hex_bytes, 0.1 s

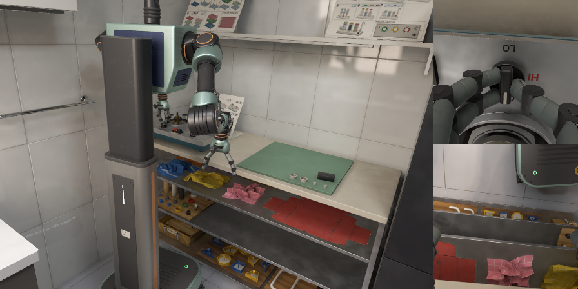R 39 578 1262, 0 100 0, -91 0 42, 126, tips 0 -75 146, 12 74 147, -12 74 147. L -314 553 1883, 4 100 -2, -83 4 56, 6, tips 0 12 145, 12 -11 146, -12 -11 146. Base. Camera 1446, 2 34 94, 100 -5 0

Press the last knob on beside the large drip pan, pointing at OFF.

8008008008008008000008008008008008008008008008008027FC821800800800FFF800800800800800800800800800800800800
